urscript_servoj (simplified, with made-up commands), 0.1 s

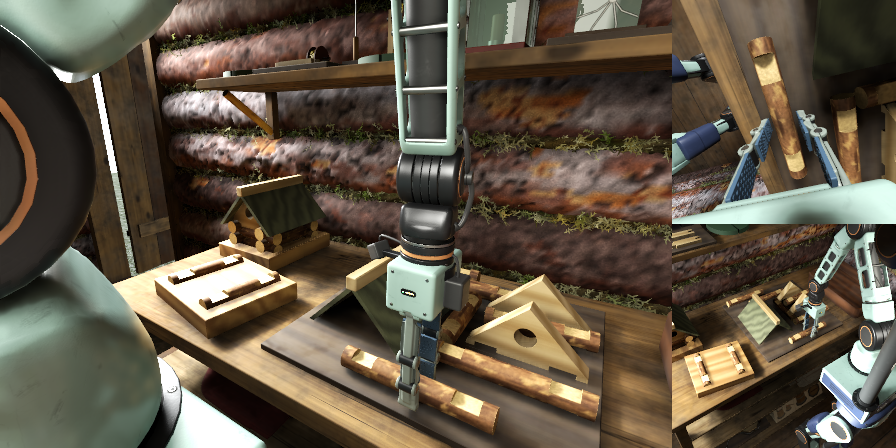R joints 19 38 10 126 -19 18 -81, 404 -68 41, 0 0 -100, 100 -2 0, 46. Torso joints 404. Base. Camera 3 -214 391, 78 55 -29, 57 -82 -1
servoj([0.3331, 0.6565, 0.1713, 2.1942, -0.3381, 0.3166, -1.4206])
rq_move(170)
set_torso([0.404])
set_base([0.000, 0.000, 0.0000])

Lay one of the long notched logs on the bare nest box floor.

rq_move(244)
set_base([0.000, 0.000, 0.0004])
